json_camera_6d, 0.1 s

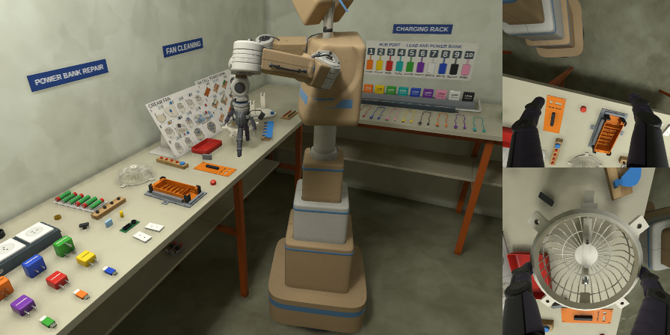R -56 -213 1778, 4 89 46, 88 19 -44, 126, tips 0 -84 140, 0 84 140. L -29 -87 1358, 4 89 46, -20 46 -87, 126, tips 0 75 146, 0 -74 147. Base. Camera 1587, -4 -89 -46
{"right": {"position": [-0.056, -0.213, 1.778], "rotation": [0.476, -0.419, 0.773, 0.878, 0.189, -0.439], "gripper": 0.126, "thumb": [0.000, -0.084, 0.140], "index": [0.000, 0.084, 0.140]}, "left": {"position": [-0.029, -0.087, 1.358], "rotation": [0.979, 0.062, -0.193, -0.200, 0.459, -0.866], "gripper": 0.126, "thumb": [0.000, 0.075, 0.146], "index": [0.000, -0.074, 0.147]}, "base": [0.000, 0.000, 0.000]}

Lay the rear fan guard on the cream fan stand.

{"right": {"position": [-0.056, -0.213, 1.778], "rotation": [0.477, -0.419, 0.773, 0.878, 0.189, -0.439], "gripper": 0.126, "thumb": [0.000, -0.069, 0.146], "index": [0.000, 0.060, 0.149]}, "left": {"position": [-0.029, -0.088, 1.359], "rotation": [0.979, 0.062, -0.193, -0.200, 0.458, -0.866], "gripper": 0.126, "thumb": [0.000, 0.075, 0.146], "index": [0.000, -0.074, 0.147]}, "base": [0.003, -0.028, 0.004]}
